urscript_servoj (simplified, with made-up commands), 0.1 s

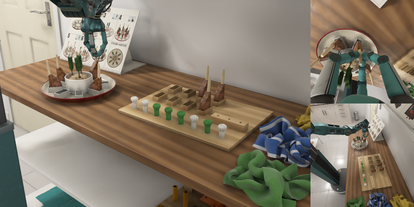R joints -32 54 41 31 -80 116, 551 343 990, 0 -10 -100, 9 -99 10, 3, tips 0 -17 151, 6 4 151, -5 3 150. Torso joints 774. Base. Camera -402 -833 1415, 68 61 -40, 66 -75 -1
servoj([-0.5540, 0.9494, 0.7117, 0.5438, -1.3981, 2.0173])
rq_move(249)
set_thumb([0.000, -0.017, 0.151])
set_index([0.006, 0.004, 0.151])
set_middle([-0.005, 0.003, 0.150])
set_torso([0.774])
set_base([0.000, 0.000, 0.0000])

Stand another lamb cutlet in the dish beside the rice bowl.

servoj([-0.5539, 0.9494, 0.6894, 0.5465, -1.3787, 2.0039])
rq_move(255)
set_thumb([0.000, -0.007, 0.147])
set_index([-0.008, -0.004, 0.141])
set_middle([0.008, -0.005, 0.142])
set_base([0.000, 0.000, 0.0001])
